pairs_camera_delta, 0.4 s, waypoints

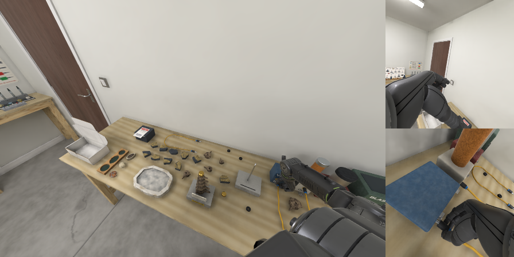R 488 318 737, -31 57 76, 85 53 -5, 8, tips 12 27 104, 20 49 105, 5 47 105, -9 36 48, -19 35 43. L -408 -108 173, 40 -5 91, 74 61 -29, 81, tips 13 10 103, 18 -89 104, 3 -89 105, -11 -90 102, -24 -88 86. Base. Head -24 38. Camera 1597, 0 -78 -62

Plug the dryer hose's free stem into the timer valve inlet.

R: position x=+0 y=-6 z=+7 rotation rx=+1.1 ry=+0.4 rz=-0.4 grip=-8 thumb thumb_x=+4 thumb_y=+34 thumb_z=-17 index index_x=-3 index_y=-18 index_z=-8 middle middle_x=-1 middle_y=-17 middle_z=-10 ring ring_x=+0 ring_y=+1 ring_z=-1 little little_x=+0 little_y=+0 little_z=-1 | L: position x=+0 y=+0 z=+0 | base forward=+0 left=+0 turn_left=+0.0
